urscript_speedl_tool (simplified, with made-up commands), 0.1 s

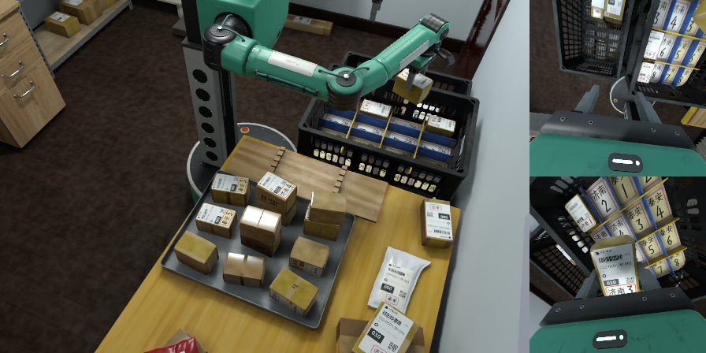R 521 959 1172, 1 100 5, -70 4 -72, 67. L 409 869 1450, 0 100 0, -39 0 -92, 68. Base. Camera 1916, 0 79 61, 100 0 0

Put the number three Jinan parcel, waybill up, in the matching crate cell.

right: speedl(in_tool([0.010, -0.186, 0.142, 0.00, 0.00, -0.66]), a=5)
right: rq_move(107)
left: speedl(in_tool([-0.001, -0.005, 0.001, -0.02, 0.00, 0.00]), a=5)
left: rq_move(97)
set_base([0.000, 0.000, 0.00])
